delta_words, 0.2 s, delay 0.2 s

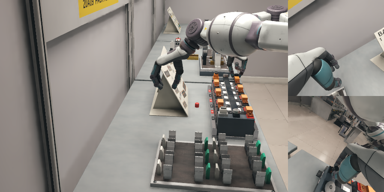R 517 546 1794, 1 100 3, 99 -1 -14, 4, tips 22 41 152, 24 76 154, 8 55 80. L 94 432 1284, -1 100 6, 99 2 -14, 34, tips 21 -30 153, 34 -85 155, 10 -85 155. Base. Camera 660, 0 35 94, 100 0 0

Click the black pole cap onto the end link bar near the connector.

R left 1 down 5 tipaway 0 close 4t502511497i501489497m500500500 L left 1 down 1 close 1t500500500i500500500 B500500500
